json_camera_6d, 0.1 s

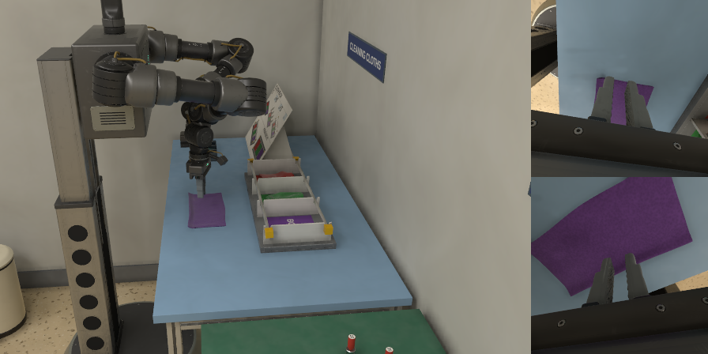R -218 54 1782, -1 91 41, -14 40 -90, 16. L -253 -50 1934, -1 91 41, 99 -4 11, 16. Base. Camera 1662, 1 -91 -41
{"right": {"position": [-0.218, 0.054, 1.782], "rotation": [0.990, 0.066, -0.127, -0.143, 0.401, -0.905], "gripper": 0.016}, "left": {"position": [-0.253, -0.050, 1.934], "rotation": [-0.117, -0.408, 0.906, 0.993, -0.041, 0.110], "gripper": 0.016}, "base": [0.000, 0.000, 0.000]}

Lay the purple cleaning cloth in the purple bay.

{"right": {"position": [-0.207, 0.041, 1.797], "rotation": [0.993, -0.039, 0.107, 0.114, 0.411, -0.905], "gripper": 0.016}, "left": {"position": [-0.253, -0.049, 1.934], "rotation": [-0.118, -0.408, 0.905, 0.993, -0.041, 0.111], "gripper": 0.016}, "base": [0.000, 0.000, 0.000]}
